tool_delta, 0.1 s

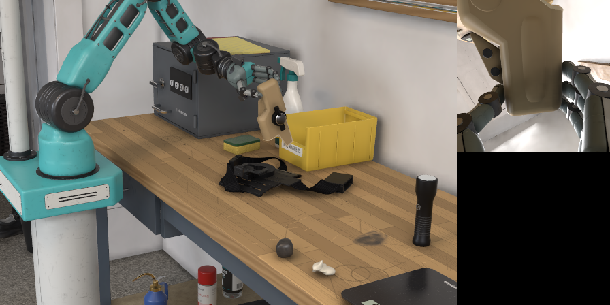R 101 425 1898, 68 22 -70, 72 -35 60, 49, tips 0 -32 121, 19 32 128, 0 31 123, -19 28 126. Camera 667, 0 30 95, 100 -1 0

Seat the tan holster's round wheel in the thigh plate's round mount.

R496490492509507525484t500530491i500488499m500477495r500490498
